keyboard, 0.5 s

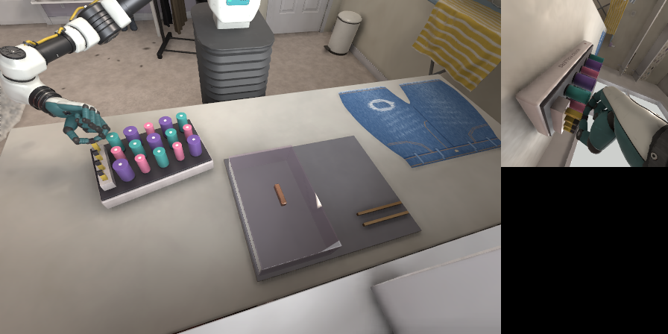R -389 506 413, 44 39 -81, 88 3 48, 2, tips 18 34 107, 18 57 108, 6 45 63, -10 43 56, -22 42 51. Base. Camera 621, 6 82 57, 100 -8 0

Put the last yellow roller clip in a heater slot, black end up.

> r18 z9 thumb -1 -7 2 index -2 9 2 middle 0 -1 2
